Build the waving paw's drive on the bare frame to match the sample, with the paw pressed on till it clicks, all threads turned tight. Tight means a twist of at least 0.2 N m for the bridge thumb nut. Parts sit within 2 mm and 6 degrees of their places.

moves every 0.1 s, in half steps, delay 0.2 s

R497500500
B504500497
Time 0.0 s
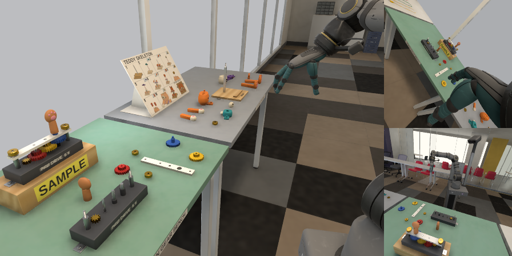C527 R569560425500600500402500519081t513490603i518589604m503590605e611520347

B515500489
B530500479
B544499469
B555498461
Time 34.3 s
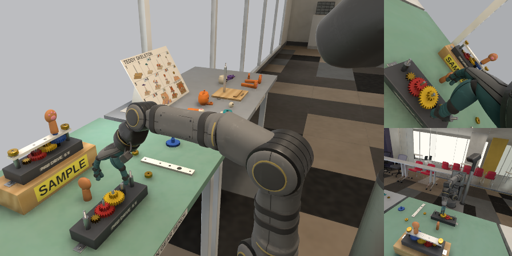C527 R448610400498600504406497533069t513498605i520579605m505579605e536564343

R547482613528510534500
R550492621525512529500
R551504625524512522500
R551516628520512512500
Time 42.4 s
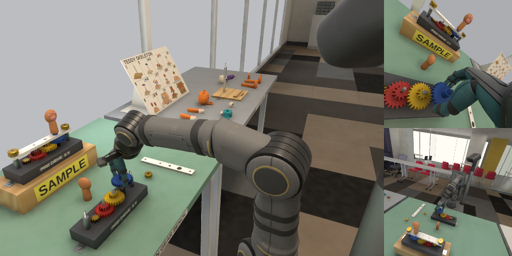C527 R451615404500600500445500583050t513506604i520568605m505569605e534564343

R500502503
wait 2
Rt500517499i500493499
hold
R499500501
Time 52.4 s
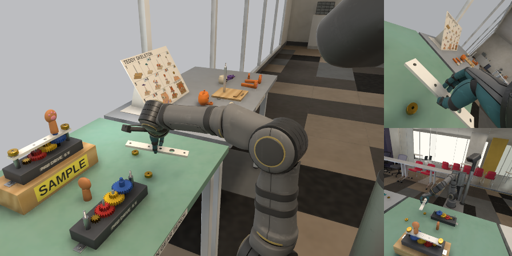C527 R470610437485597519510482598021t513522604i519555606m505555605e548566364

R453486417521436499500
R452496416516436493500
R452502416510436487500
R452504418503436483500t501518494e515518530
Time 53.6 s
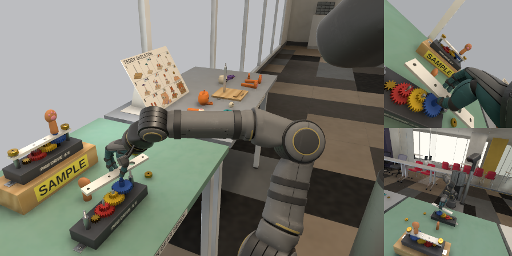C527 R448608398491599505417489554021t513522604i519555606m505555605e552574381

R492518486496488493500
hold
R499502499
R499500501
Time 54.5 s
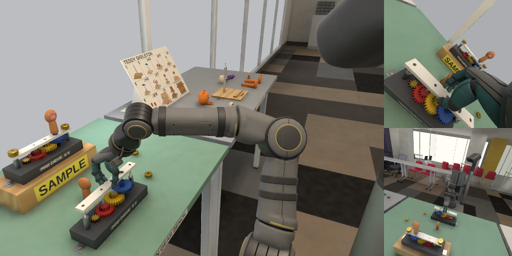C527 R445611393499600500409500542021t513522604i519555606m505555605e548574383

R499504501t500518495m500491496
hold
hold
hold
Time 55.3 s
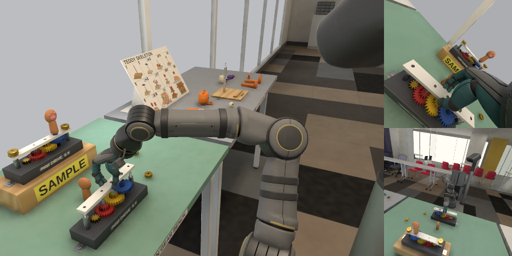C527 R445612393497600498409498542021t511521604i519554605m505555605e549575384

R500510500t503519495m500491497
R500512500
R499512501
R499512501
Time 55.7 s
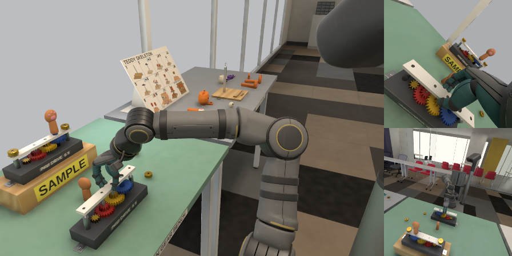C527 R445614393497600498410498545021t512521604i519554605m506555605e549574383

R500512500
R500512500
R501512501
R499512501
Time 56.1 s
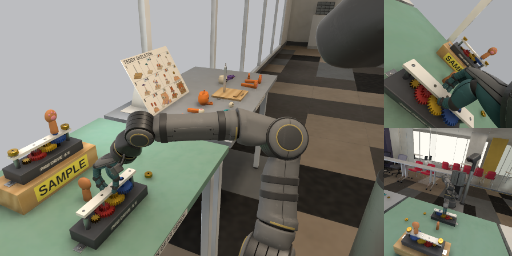C527 R445616393497600498410498545021t512521605i519554605m506555605e550574383

R499512501
R500514500
R500512500
hold
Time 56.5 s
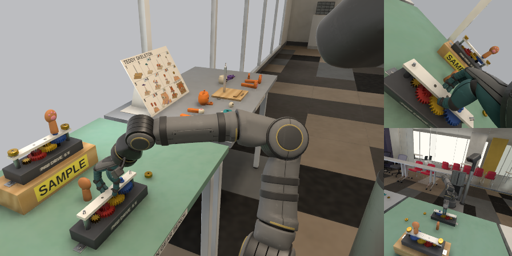C527 R445618393497600498410498545021t512521605i519554605m506555605e550574383

R499504501
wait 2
Rt502514497i500493498m499494498
R499502501t501504499i500498499m500498499
Rt500499500i500501500m500501500
Rt500499500i499502500m500502500
Rt500499500i499502500m500502500
R500498500t500498500i500503500m500503500
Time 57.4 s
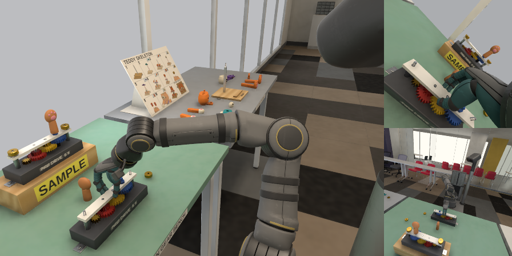C527 R445619393497600498411498545024t512519605i520555605m506556605e550574383

R500486500t500494500i500507500m500506500
R500472500t500493500i501508500m500508500
R499460501t501496500
R499460501
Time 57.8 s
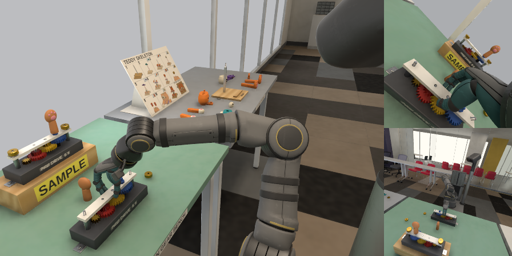C527 R445618393497600498411498545032t512516605i519560605m506560605e550574383

R499470501
hold
hold
hold
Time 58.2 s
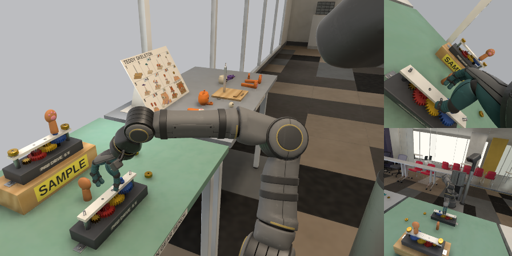C527 R445612393497600498410498545039t513513605i520565605m506565605e549574383

R507492513506498506500t500501500m500499500
R515486527511498512500
R527480546518496522500
R536480560524494524500
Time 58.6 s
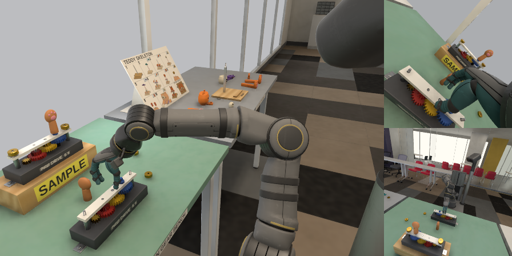C527 R446611394494600500410495544039t513514605i520565605m506565605e551575383

R544482574529492527500
R549486586531490526500
R552490597529490522500
R555496603528490515500
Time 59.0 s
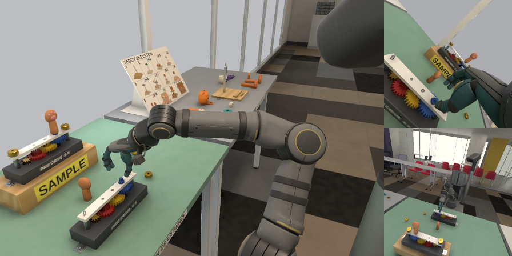C527 R452607406479597515411475538038t513514605i520565605m506564605e564580385

R553510604523490506500
R550528601517492497500
R539558584507494490500
R529580564502496487500
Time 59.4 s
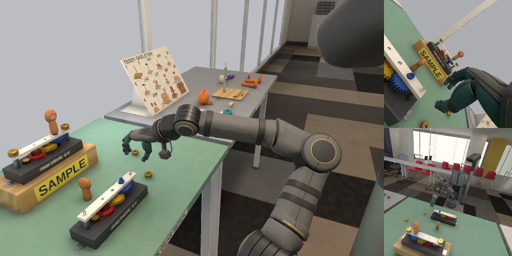C527 R461608424472592527411465528038t513514605i520565605m506564605e573590388

R518584541497496489500
R512568527
R507542516499498496500
hold
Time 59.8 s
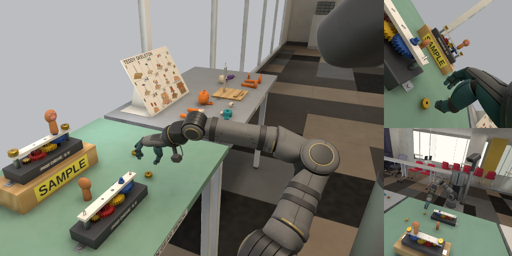C527 R466621433477594526408470526038t513514605i520565605m506564605e575595392

hold
hold
hold
R496504501493500493500
R493512504486500488500
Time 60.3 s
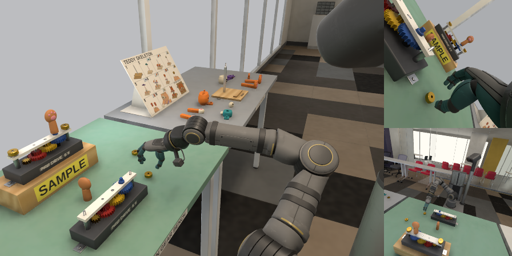C527 R466624434477594526408471525038t513514605i520565605m506564605e575595392

R489520508476500481500
R487524510471502475500
R486526511468500473500
R486530508471500473500
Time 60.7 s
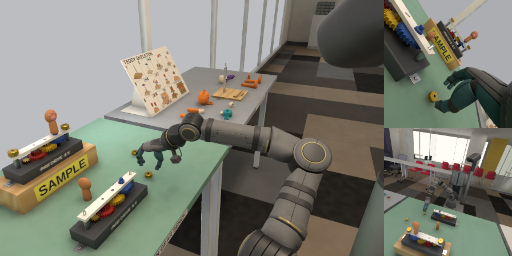C527 R465627435486598515406482528038t513514605i520565605m506564605e570595396

R490536507478500480500e458510529
R494540503488500487500
R497532503
hold
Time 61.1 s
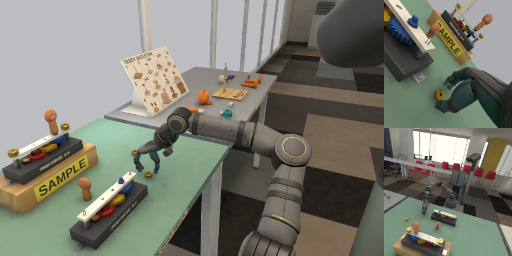C527 R464632436499600501404499529038t513514605i520565605m506564605e562596401

hold
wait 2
Rt500505500i500495500m500495500
hold
Rt500505500i500495500m500495500
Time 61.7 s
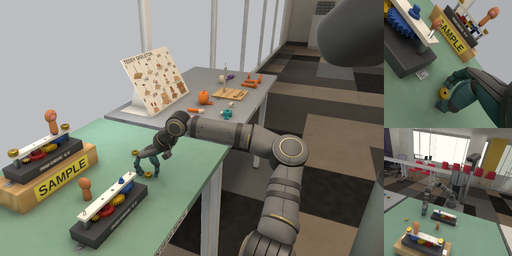C527 R464635436500600500404500529038t513514605i520565605m506564605e562597401

Rt500505500i500495500m500495500
Rt500505500i500495500m500495500
R499502499t500505500i500495500m500495500
Rt500505500i500495500m500495500
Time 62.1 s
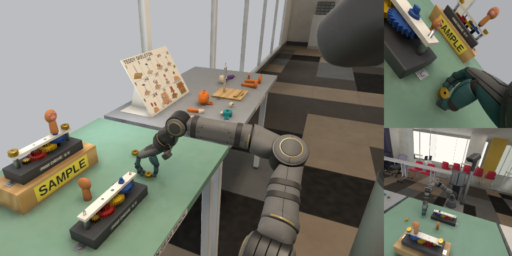C527 R464635436500600500404500529025t513520605i520558605m506558605e562597401

Rt500501500i500499500m500499500
R500500500t501509497i499496498m500496498
Rt502517494i499493497m499493496
Rt502523492i498490497m499490496
